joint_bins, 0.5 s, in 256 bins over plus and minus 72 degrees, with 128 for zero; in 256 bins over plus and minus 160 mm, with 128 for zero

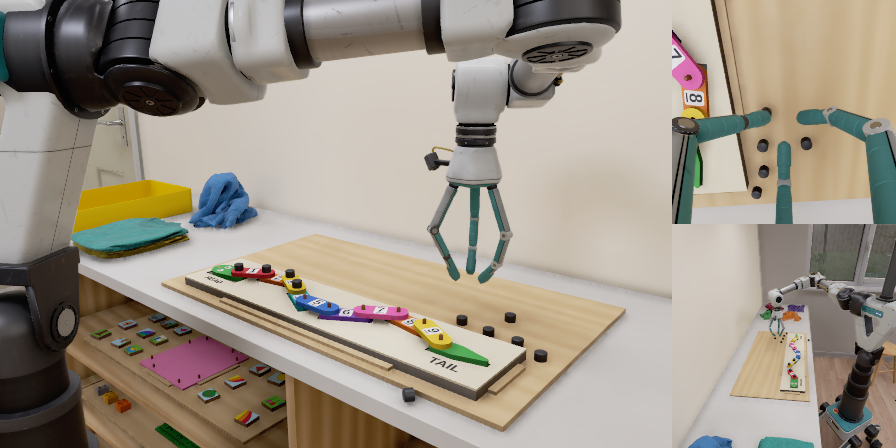R joints 58 102 -69 102 -86 76 -112, 341 -549 87, -1 1 -100, 39 -92 -1, 32, tips 0 -23 199, 20 11 199, -20 11 200. Torso joints 340. Base. Camera -555 -499 409, 95 17 -26, 17 -98 -2

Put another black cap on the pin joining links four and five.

123 126 121 116 131 117 121 48 128 128 128 128 128 128 128 128 128 128 128 128 128
